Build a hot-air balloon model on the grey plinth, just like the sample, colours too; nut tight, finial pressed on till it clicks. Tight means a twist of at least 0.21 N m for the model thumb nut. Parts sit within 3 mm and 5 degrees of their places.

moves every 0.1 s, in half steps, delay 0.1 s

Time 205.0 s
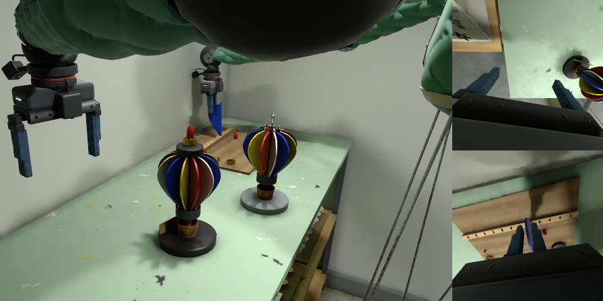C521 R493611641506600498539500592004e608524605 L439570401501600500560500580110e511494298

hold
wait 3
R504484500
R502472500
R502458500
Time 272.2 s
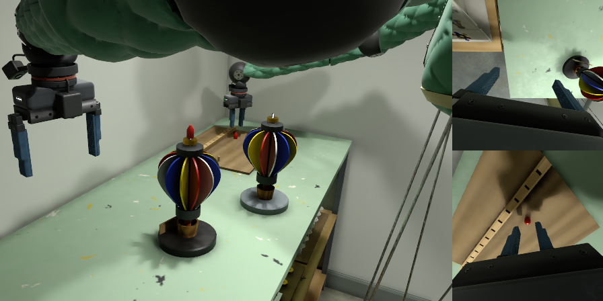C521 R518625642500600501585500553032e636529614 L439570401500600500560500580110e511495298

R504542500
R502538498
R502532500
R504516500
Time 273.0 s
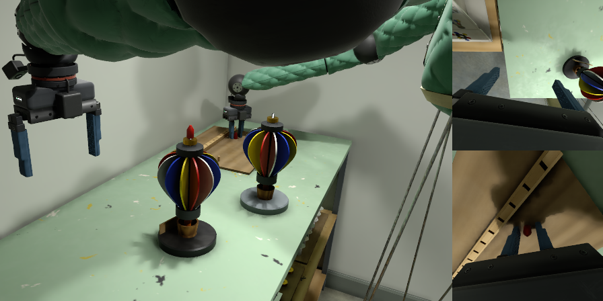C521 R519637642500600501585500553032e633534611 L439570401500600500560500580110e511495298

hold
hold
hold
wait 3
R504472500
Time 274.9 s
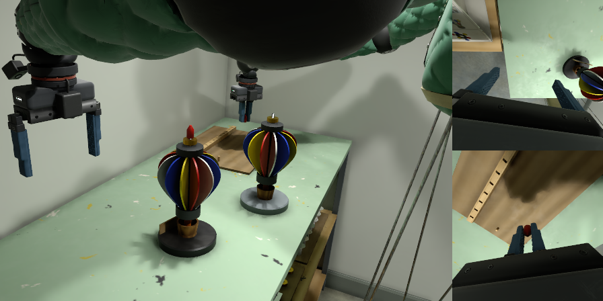C521 R525604596500600501585500553015e648525619 L439570401501600500560500580110e511495298

R518444383e478504493
R518446385e476504493
R518446383e465506490
R518448387e461508488
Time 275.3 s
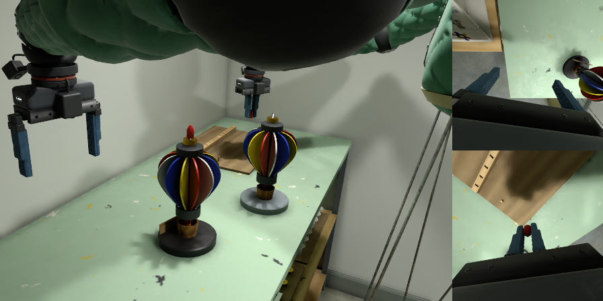C521 R528594575500600501585500553015e646525619 L439570401500600500560500580110e511495298

R518446381e453510484
R518446383e449510483
R518448383e443512479
R518450385e437514475
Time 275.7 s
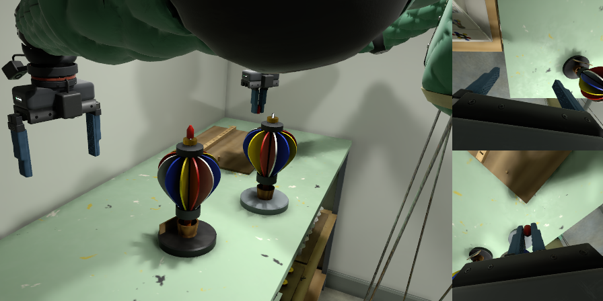C521 R531584551500600501585500553015e639526617 L439570401500600500560500580110e511495298

R518450383e432514472
R520450383e426516466
R520452387e424514464
R515464413
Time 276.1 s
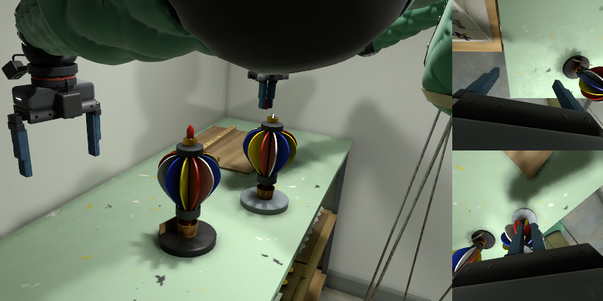C521 R535572524500600501585500553015e624530610 L439570401500600500560500580110e511496298

R511474439
R508486468
R507492486
hold
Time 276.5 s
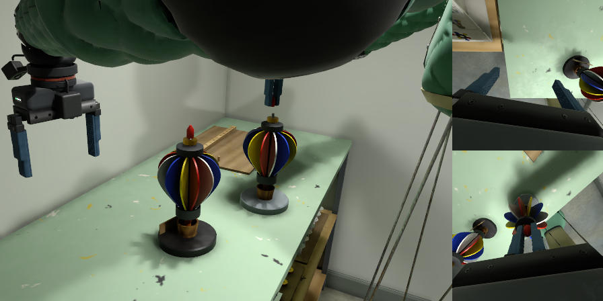C521 R536568513500600501585500553015e618531607 L438570401501600500560500580110e511496298

hold
hold
hold
R503500484
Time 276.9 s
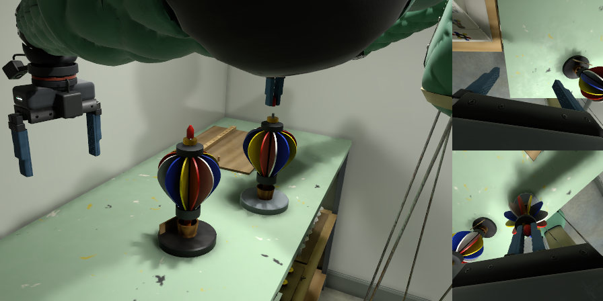C521 R536568512500600500585500553015e618531607 L439570401500600500560500580110e511495298

R504504470
R506510472
R505514484
R504516494
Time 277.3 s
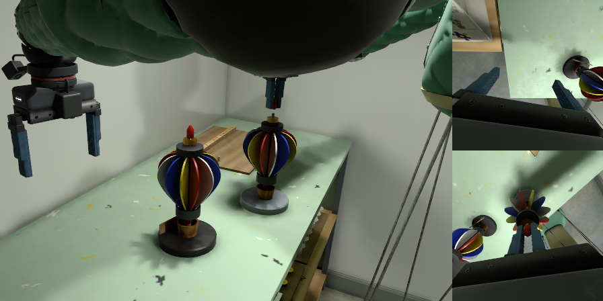C521 R537569508500600501585500553015e615533604 L439570401501600500560500580110e511495298

R504516500
R504516502
R502514502
R502510500
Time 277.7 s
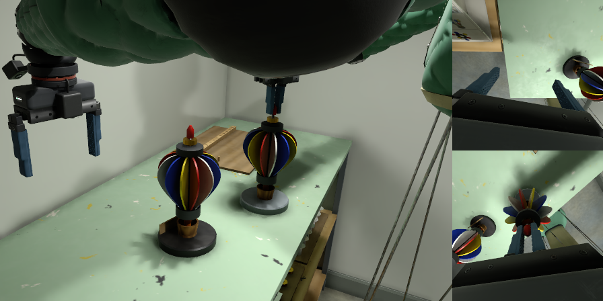C521 R537573507500600500585500553015e616535604 L439570401500600500560500580110e511496298

hold
hold
R502498498
R502494498
hold
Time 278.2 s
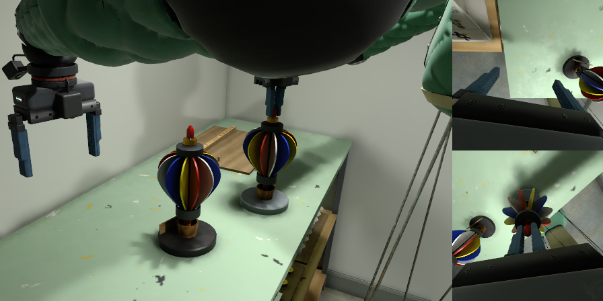C521 R537574507500600501585500553015e616535603 L439570401500600500560500580110e511496298

hold
hold
hold
hold
R504498500
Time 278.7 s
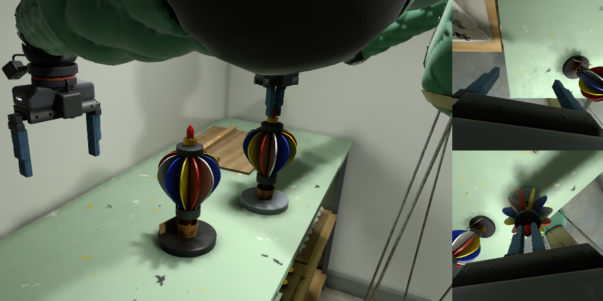C521 R537574507500600501585500553015e616535603 L439570401500600500560500580110e511495298

hold
hold
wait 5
R504498500500500500514
R504498500500500500511
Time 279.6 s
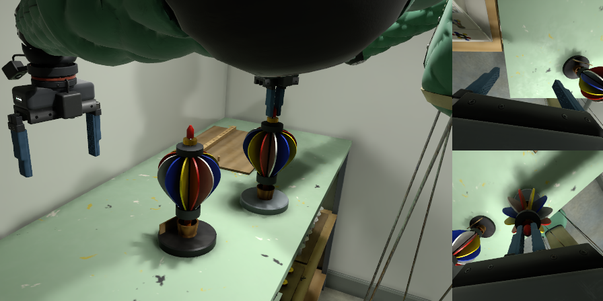C521 R537574507500600501585500553015e616535604 L439570401500600500560500580110e511495298

hold
hold
R502492502
R502470500
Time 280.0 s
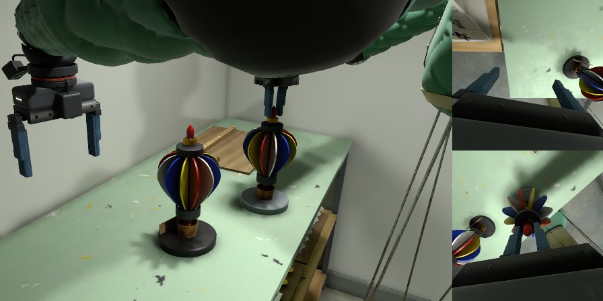C521 R537574507500600501585500553026e616535604 L439570401500600500560500580110e511495298

R502448500e471452512
R502434498500496500500e461428520
R504436500500484500503e469434518
R510458501500458500500e483456511
